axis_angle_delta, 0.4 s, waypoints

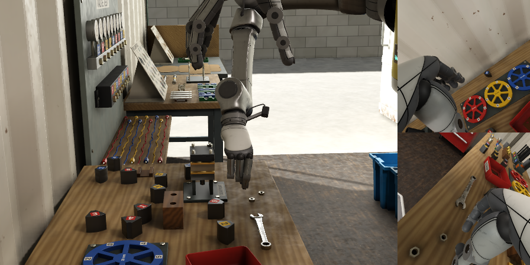R 451 -163 892, 0 0 -100, -1 100 0, 11, tips 17 32 122, 18 70 124, 7 47 80, -11 44 71. L 500 342 1265, 0 0 -100, -100 0 0, 104, tips 9 10 133, 25 -112 135, 6 -113 135, -11 -113 131. Base. Camera 570 1071 1349, -1 -97 -25, -100 2 -2

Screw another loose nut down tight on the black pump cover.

right position: -2.4 0.3 -2.9; rotation: -0.02 0.04 1.00 3.5; gripper: 1.0; thumb: 0.0 0.0 0.0; index: 0.0 -0.1 0.0; middle: 0.0 0.0 0.0; ring: 0.0 0.0 0.0
left position: -0.1 0.0 0.1; rotation: 0.17 -0.99 0.01 0.1
